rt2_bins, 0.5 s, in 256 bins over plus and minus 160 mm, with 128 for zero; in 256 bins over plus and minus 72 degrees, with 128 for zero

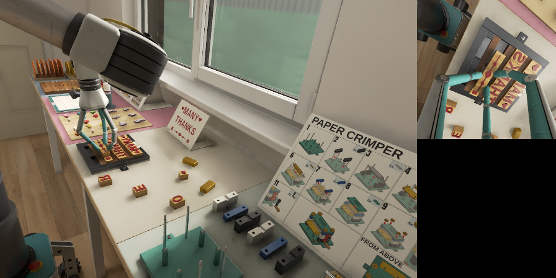R 354 -36 47, 9 0 -100, 100 1 9, 30, tips 0 -17 199, 20 13 199, -20 12 198. Base. Camera 140 -860 495, 56 70 -44, 80 -59 9

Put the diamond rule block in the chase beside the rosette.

0 128 129 125 128 133 128 232 128 128 128 128 128 128 128 128 128 128 128 128
